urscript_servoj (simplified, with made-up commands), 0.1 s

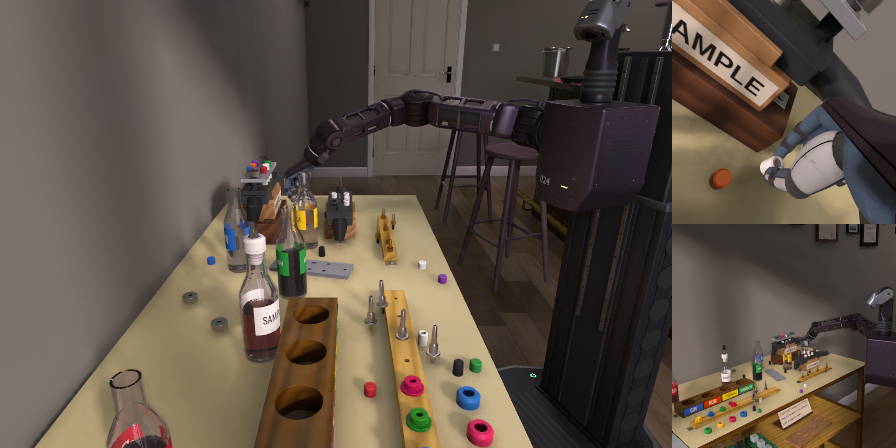R joints 102 51 -120 64 79 -46 47, 635 -401 857, 0 0 -100, 92 -40 0, 4, tips 13 27 104, 13 49 105, 6 38 53, -8 34 48, -18 34 44. Torso joints 550. Base. Camera 870 830 1245, -26 -90 -35, -96 28 -1
servoj([1.7859, 0.8831, -2.0947, 1.1151, 1.3856, -0.8053, 0.8132])
rq_move(244)
set_thumb([0.013, 0.027, 0.104])
set_index([0.013, 0.049, 0.105])
set_middle([0.006, 0.038, 0.053])
set_ring([-0.008, 0.034, 0.048])
set_little([-0.018, 0.034, 0.044])
set_torso([0.550])
set_base([0.000, 0.000, 0.0000])

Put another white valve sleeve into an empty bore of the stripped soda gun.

servoj([1.8521, 0.9398, -2.0639, 1.2435, 1.4083, -0.8353, 0.6996])
rq_move(255)
set_thumb([0.014, 0.038, 0.100])
set_index([0.015, 0.039, 0.101])
set_ring([-0.008, 0.034, 0.049])
set_little([-0.018, 0.034, 0.043])
set_base([0.000, 0.000, -0.0005])
